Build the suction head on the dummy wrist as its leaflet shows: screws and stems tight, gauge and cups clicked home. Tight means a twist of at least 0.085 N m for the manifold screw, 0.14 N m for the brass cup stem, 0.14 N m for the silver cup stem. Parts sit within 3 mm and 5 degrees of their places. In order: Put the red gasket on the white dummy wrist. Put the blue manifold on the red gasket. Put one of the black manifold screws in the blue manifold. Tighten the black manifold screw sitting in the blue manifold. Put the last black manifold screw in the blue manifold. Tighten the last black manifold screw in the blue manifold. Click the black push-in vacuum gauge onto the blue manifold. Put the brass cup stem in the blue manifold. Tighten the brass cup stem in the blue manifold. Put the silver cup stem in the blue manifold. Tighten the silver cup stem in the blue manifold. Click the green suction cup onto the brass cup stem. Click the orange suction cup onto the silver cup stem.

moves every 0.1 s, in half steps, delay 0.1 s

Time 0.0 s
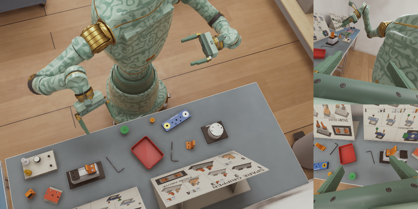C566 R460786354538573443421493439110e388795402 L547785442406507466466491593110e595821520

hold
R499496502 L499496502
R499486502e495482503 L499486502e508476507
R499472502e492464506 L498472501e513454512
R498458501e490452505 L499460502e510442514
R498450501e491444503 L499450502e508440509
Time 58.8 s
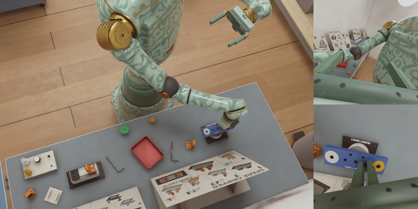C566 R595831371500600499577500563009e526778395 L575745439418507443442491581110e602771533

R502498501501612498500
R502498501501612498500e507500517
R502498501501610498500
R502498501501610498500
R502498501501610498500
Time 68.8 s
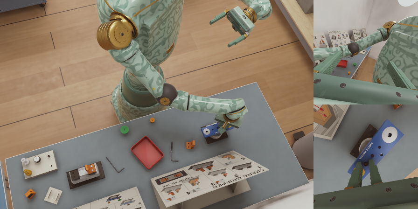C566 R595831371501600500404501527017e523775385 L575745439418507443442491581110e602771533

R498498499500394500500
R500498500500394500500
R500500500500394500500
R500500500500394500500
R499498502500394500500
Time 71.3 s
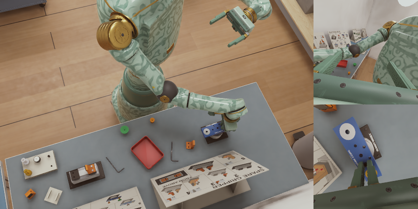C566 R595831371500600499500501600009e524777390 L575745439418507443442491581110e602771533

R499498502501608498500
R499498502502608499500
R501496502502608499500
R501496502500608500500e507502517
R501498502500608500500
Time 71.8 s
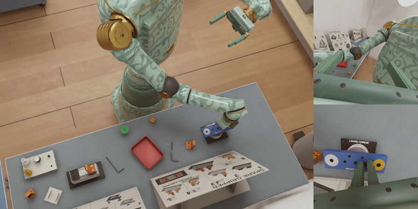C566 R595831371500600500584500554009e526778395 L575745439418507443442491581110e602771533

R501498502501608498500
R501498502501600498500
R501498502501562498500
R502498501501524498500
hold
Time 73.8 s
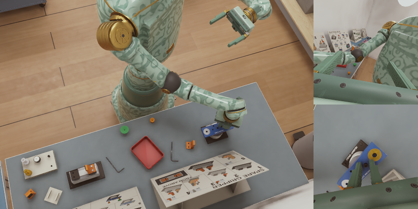C566 R595831371501600500595499470019e528778400 L575745439418507443442491581110e602771533

R498480499500498500500
R495476503500484500500
R490478505500466500500
R485482508498442499500e484514497
R478486510499422502500e477518493
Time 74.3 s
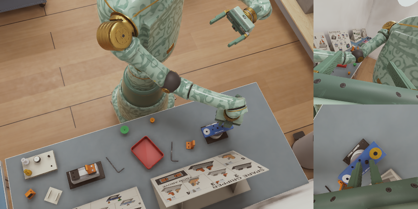C566 R594827372501600500598499482019e527779402 L575745439418507443442491581110e602771533

R474490509499410502500
R476494511500404500500
R476496511499404502500
R473498513499404502500
R474500511501404502500e470514480
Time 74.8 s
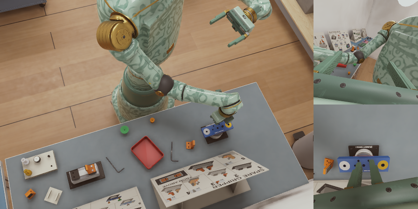C566 R588824375501600499580500559019e521784400 L575745439418507443442491581110e602771533

R474502511501404502500e470512476
R476502511501408502500e472512477
R476502511500412500500e473510479
R481500509500424500500e478508483
R483500507501440502500
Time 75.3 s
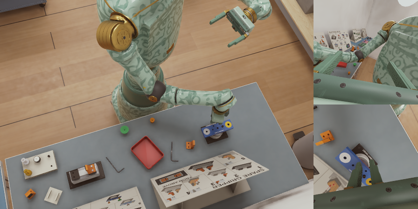C566 R581825378501600499506501600019e513788394 L575745439418507443442491581110e602771533

R488502505501458502500
R494500505500474500500
R496500501500488500500
hold
hold
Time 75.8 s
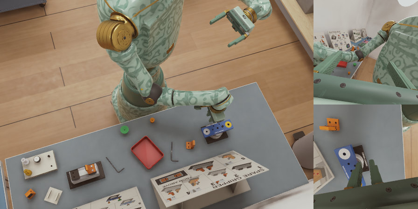C566 R579825379500600499470501596019e510789392 L575745439418507443442491581110e602771533

hold
B499499499
B497496494
B495491487
B492485479
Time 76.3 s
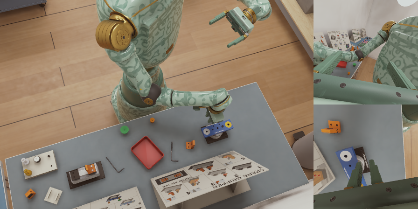C566 R576825378500600499472501596019e508789392 L574745438418507444443491582110e602771532

B488480472
B485476465
R498498501 B483472459
B480469453
B478465448
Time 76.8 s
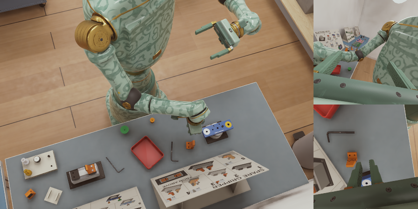C566 R551825363500600499484501599019e487789386 L555745423411507455454491588110e596771515

B476462444
B474460441
B473458438
B472457436
B471456435
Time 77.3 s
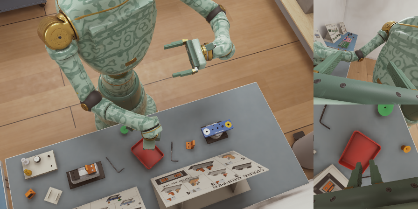C566 R496825345500600500508500600019e437789383 L515745402403507477477491597110e575771479

B471456435
B472457436
B473458438
B474459440
B475461443
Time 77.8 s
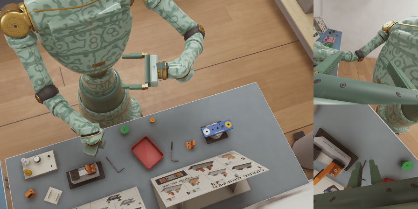C566 R446825340500600500529500596019e401789388 L477745392400507498498491600110e555771457

B477464447
B480467452
B482471457
B484475463
B487479470
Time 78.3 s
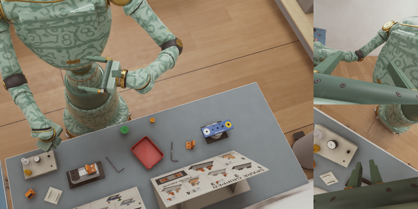C566 R403825344500600500546500589019e366789401 L442745390402507517516491598110e530771439

B491484477
B494489484
B496494491
hold
hold
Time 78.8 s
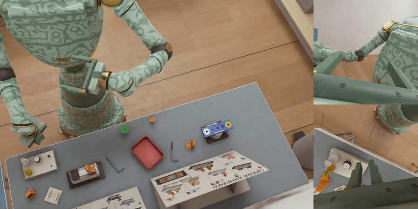C566 R388825348500600500552500586019e352789408 L430745390403507523522491597110e519771433

hold
hold
hold
hold
hold
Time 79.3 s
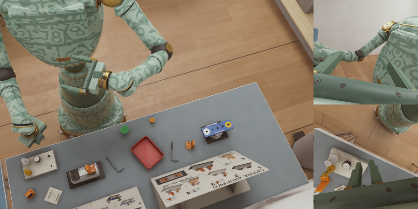C566 R388825348500600500552501586019e352789408 L431745390403507523522491597110e519771433

R506506487500488500503
R513514472500472500500
R519524458500458500500
R526532449500450500500
R525536453500454500500
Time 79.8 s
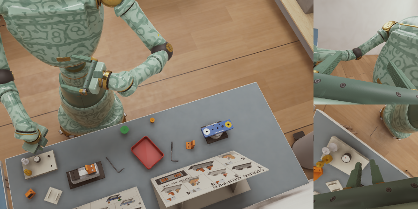C566 R392829341499600500531500595022e353785403 L431745391403507523522491597110e519771433

R519534464499464498500
R511528478499476498500
R504520489498488499500
R501510496
R500504500
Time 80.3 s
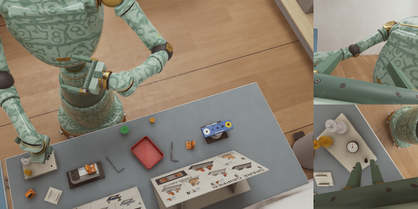C566 R395836334499600500508500600022e357777395 L431745390403507523522491597110e519771433

hold
hold
R501512502
R501522502499500498500
R501524502
R499518502
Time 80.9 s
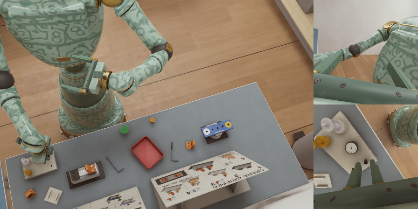C566 R395840334501600499508500600022e357778396 L431745390403507523522491597110e519771433

R500510500
hold
hold
hold
R499498502500500500478
hold
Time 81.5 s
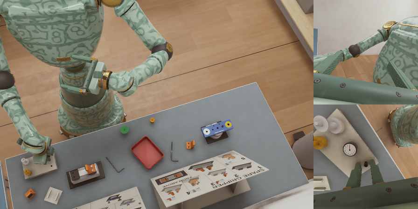C566 R395842334501600499508501600022e358778396 L431745390403507523522491597110e519771433

hold
R500500500
hold
hold
R500478500
R502456501500498500500
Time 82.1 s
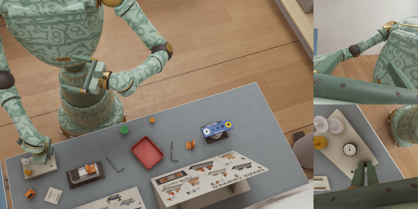C566 R395841334501600499508500600008e358778396 L431745391403507523522491597110e519771433

R511446505500482500500
R522446509500462500500
R538444514499442502500
R547446517501428502500
R547454517502426501500
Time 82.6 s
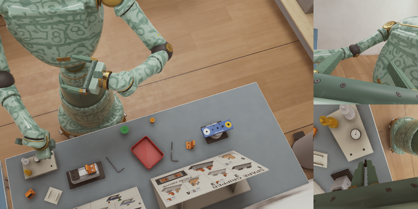C566 R401827336500600499475501597008e358777395 L431745390403507523522491597110e519771433

R541462515500432500500
R535470515500444500500
R528476511500456500500
R519484508500470500500
R513490506500480500500
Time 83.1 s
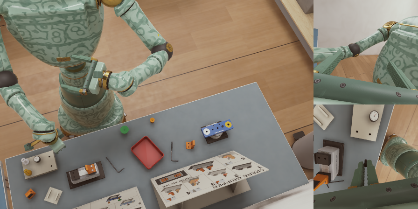C566 R411819340500600499429501570008e363774393 L431745391403507523522491597110e519771433

hold
hold
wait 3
R498500499
hold
R498498499
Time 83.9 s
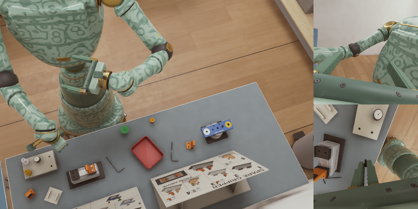C566 R412818340500600499425501566008e363773393 L431745390403507523522491597110e519771433

hold
hold
hold
B502504504
B505510511
B509518519
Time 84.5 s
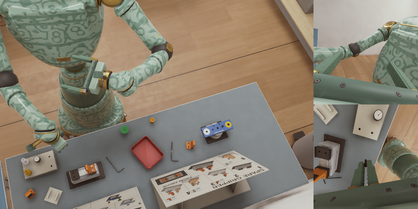C566 R413818340501600499425501566008e364773393 L431745391403508522522491597110e520771434

B512526526
B515533533
B517539540
B520545546
B522550551
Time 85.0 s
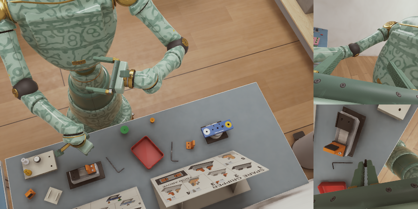C566 R442818337501600499418501557008e388773384 L455745389401508512511491599110e539771441

B523553554
B524556557
B525558558
B525558558
B525557558
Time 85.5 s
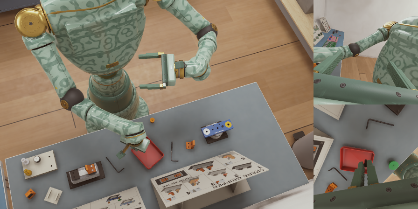C566 R505818341501600499407501538008e447773375 L506745395401507490489491599110e579771467

B524555556
B523552553
B521548549
B519543543
B517537537
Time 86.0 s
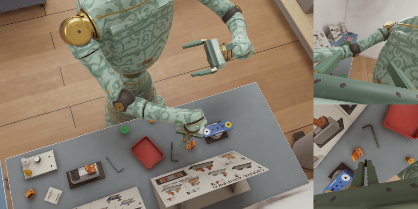C566 R554818355500600500402500520008e485773377 L545745408404507472471491595110e600771489

B514530531
B510523524
B507515516
B504508508
hold
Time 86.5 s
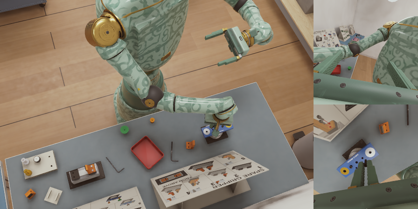C566 R581818367500600499400500510008e510773381 L567745419408507462461491592110e613771505

hold
hold
hold
hold
hold
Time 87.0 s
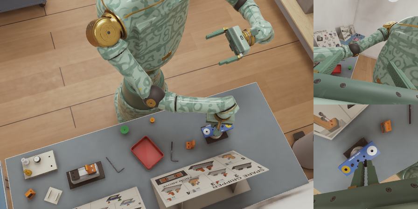C566 R581818367501600500400501509008e511773382 L567745419408507462461491592110e614771506

hold
R502510501
R508522500500498500500
R508524500
R502518499
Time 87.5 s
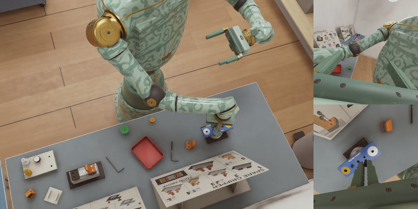C566 R582821367500600500400500509008e512773382 L567745419408507462461491592110e613771506

R500510500
R498502501500500500500
R499498502
hold
R500500500
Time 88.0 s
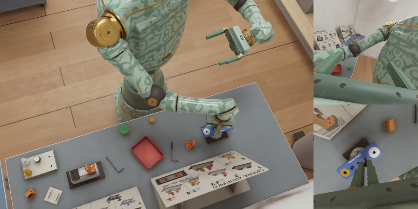C566 R582823367500600500400500508008e512773383 L567745419408507462461491592110e613771506

R500504500
R501508502
R501510502502500501500
R501510502
R500510500
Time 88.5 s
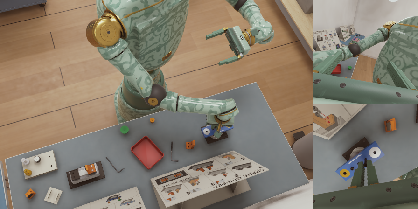C566 R583824367500600500400500509008e512773383 L567745419408507462461491592110e613771506

R498510499
R498510499
R500510500
R499508502
R499508502
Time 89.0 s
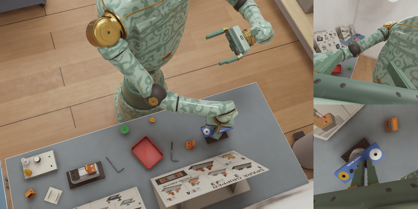C566 R583828367500600501400500509008e512773383 L567745419408507462461491592110e613771506

R500510500
R500510500
R500508500
R498508499
R501504502
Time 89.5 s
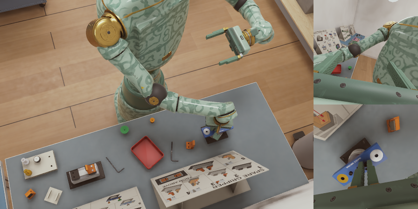C566 R583830367499600500400499509008e513773384 L567745419408507462461491592110e613771506

R500500500500500500500
R500498500500500500500
hold
hold
hold
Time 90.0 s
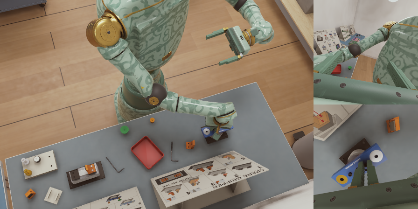C566 R583831367500600501400500508008e513773384 L567745419408507462461491592110e613771506

hold
R501498502
R502498501499506498500
R502498501499518498500
R502498501499552498500
R502498501501586498500
R502498501501602498500
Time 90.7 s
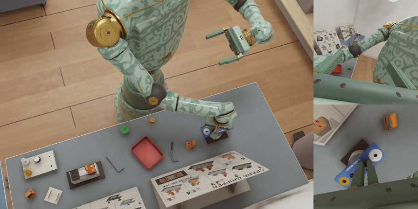C566 R583831367500600500404500526008e512774384 L567745419408507462461491592110e613771506

R502498501500606500500
R502498501500606500500
R501498502501606498500
R501498502501606498500
R501498502501606498500
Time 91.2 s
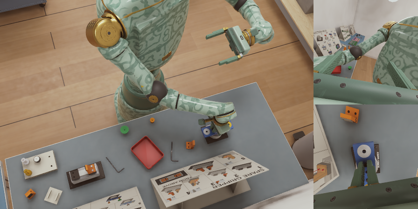C566 R583831367501600500466500594008e513775388 L567745419408507462461491592110e613771506

R501496502500606500500
R501496502500606500500
R501496502501606498500
R501496502501606498500e505504516
R501496502501606498500
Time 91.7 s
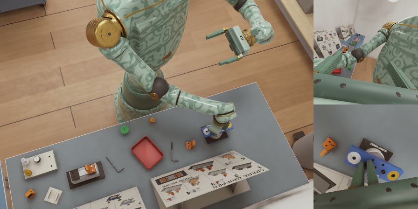C566 R583831367500600499567500574008e515777394 L567745419408507462461491592110e613771506

R501496502501606498500
R501496504501606498500e505500512
R503496505501606498500e501498502
R503496505501606498500e500500500
R503496505501606498500
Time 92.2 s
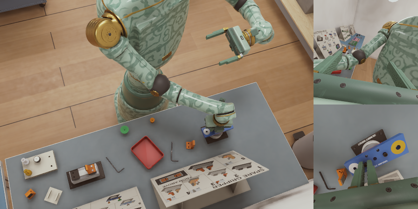C566 R583831367500600499599500486008e516777397 L567745419408507462461491592110e613771506

R503496503501606498500
R503496503501598496500
R503496503501562496500
R503496503501524498500
hold
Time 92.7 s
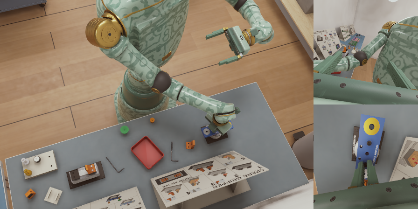C566 R583831367501600500564499423008e518777400 L567745419408507462461491592110e613771506

hold
R503498503500494500510
R503498505500482500509
R499500502500448500500e492502485
R498502499500412500500
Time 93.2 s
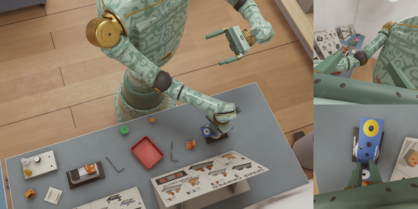C566 R583831367500600500566499425017e518777400 L567745419408507462461491592110e613771506

R498500499500394500500
R499500502500392500500
R500500500500392500500
R500500500500390500500
R498498499500390500500e490496472
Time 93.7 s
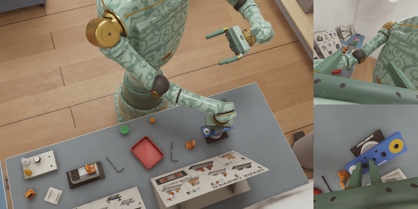C566 R583831367501600499600499507017e516777395 L567745419408507462461491592110e613771506

R498498501500392500500
R498500499499392502500
R500500500499392502500
R500498500502392501500
R498500499502392501500
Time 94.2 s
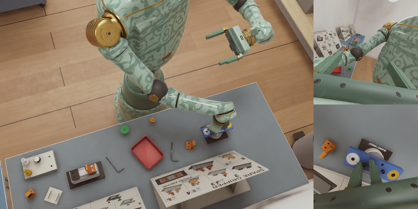C566 R583831367501600499546501589017e514776389 L567745419408507462461491592110e613771506

R498500499500392500500
R499500502500392500500
R499498502500390500500
R500498500500390500500
R500498500500392500500
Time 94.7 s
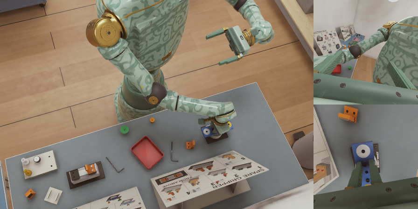C566 R583831367501600500449500586017e512774385 L567745419408507462461491592110e613771506

R498500499500392500500
R498500499500392500500
R500498500498392499500
R500498500498392499500
R500500500500390500500
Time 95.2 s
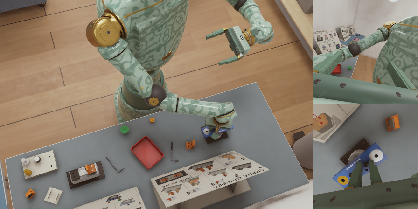C566 R583831367501600500400501503017e512772382 L567745419408507462461491592110e613771506

R499500502500390500500
R499498502500392500500
R498498499500392500500
R498500499500392500500
R500500500500392500500
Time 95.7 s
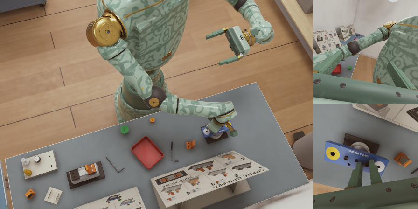C566 R583831367501600500444500417017e512770380 L567745419408507462461491592110e613771506

R500498500500400500483
R500498500500442500500
R499500504500494500500
R499500504500550500500
R499500504500590500500
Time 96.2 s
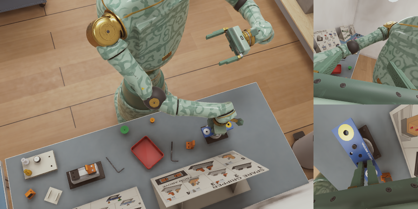C566 R583831367501600499504499400009e511769378 L567745419408507462461491592110e613771506

R499500504500608500500
R499500504502612499500
R499500504502612499500
R501500504500612500500
R501500504500614500500
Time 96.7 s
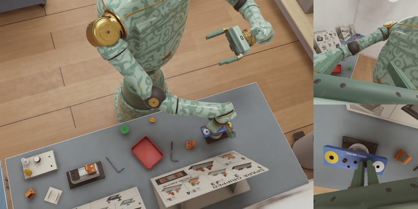C566 R583831367501600500423500437009e512771380 L567745419408507462461491592110e613771506

R501500504501614498500
R501500504501612498500
R501500504502612499500e502504507
R501500504502614499500
R503500505501614498500
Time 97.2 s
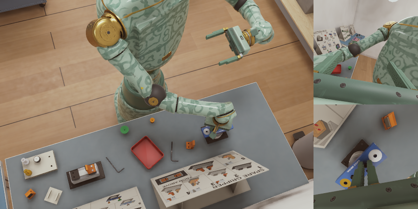C566 R583831367500600499406501534009e512773383 L567745419408507462461491592110e613771506

R503500505501612498500
R503500505502612499500
R503498505502612499500
R503498505501614498500
R503498503501614498500
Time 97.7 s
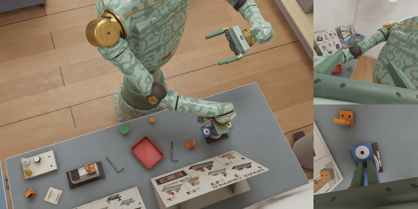C566 R583831367500600500481500598009e513774386 L567745419408507462461491592110e613771506

R503498503501612498500
R503498503501612498500e505504512
R503498503501614498500
R503498503501614498500
R503498503501612498500
